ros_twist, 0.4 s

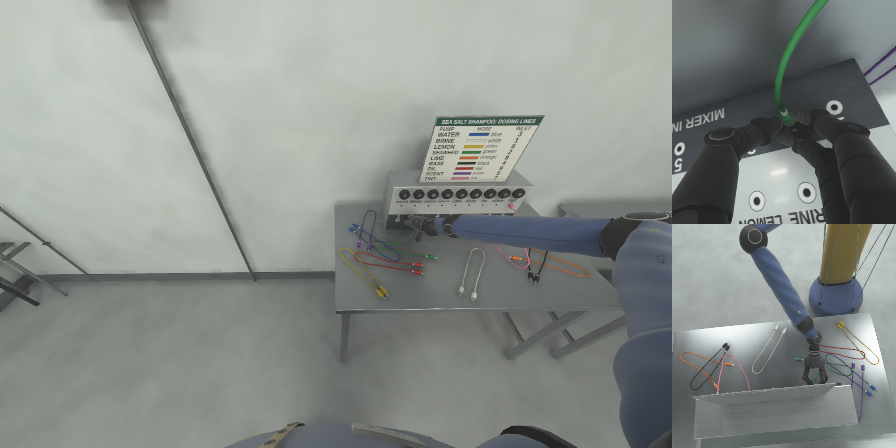R 1008 -429 941, 79 -4 -61, 25 93 26, 1, tips 0 -13 176, 15 20 178, -15 0 173. Base. Camera 141 -10 1748, 73 -1 -68, -1 -100 0

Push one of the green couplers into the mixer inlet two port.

twist: {linear: {x: -0.013, y: 0.008, z: -0.004}, angular: {x: 0.00, y: -0.02, z: 0.02}}
gripper: {position: 0.022}
thumb: {thumb_x: 0.000, thumb_y: -0.023, thumb_z: 0.000}
index: {index_x: 0.000, index_y: 0.014, index_z: 0.001}
middle: {middle_x: 0.000, middle_y: 0.044, middle_z: 0.011}
cmd_vel: {linear: {x: 0.000, y: 0.000}, angular: {z: 0.000}}
